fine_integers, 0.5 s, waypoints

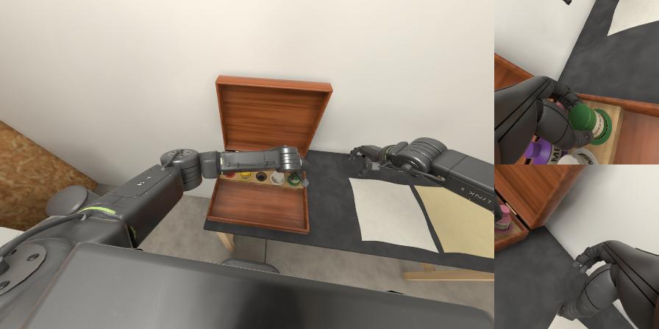R 509 -329 995, 0 0 -100, 98 19 0, 53, tips 12 6 105, 20 72 106, 5 72 105, -8 34 56, -18 33 50. L 493 -138 910, 0 0 -100, -77 63 0, 31, tips 13 -17 104, 20 -62 106, 6 -60 105, -8 -36 47, -18 -35 43. Base. Head 8 55. Camera 125 8 1479, 56 8 -82, 14 -99 0
50902,-32883,99528,20016,24213,22,5330,1248,633,10489,2013,7222,10562,501,7225,10491,-800,3365,5559,-1815,3297,4957,49335,-13811,90996,13423,-28392,-46,3125,1274,-1718,10418,1967,-6161,10583,559,-6044,10533,-834,-3574,4663,-1817,-3476,4264,0,0,0,1407,9612

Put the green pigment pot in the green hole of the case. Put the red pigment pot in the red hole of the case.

50901,-32880,99530,20017,24213,25,5395,1253,634,10492,2011,7240,10562,496,7168,10491,-802,3358,5559,-1811,3305,4933,49329,-13833,89890,13432,-28387,-52,1676,1478,-3544,10019,1849,-5137,10389,541,-5155,10246,-843,-3594,4635,-1786,-3476,4265,5,5,0,1400,9604
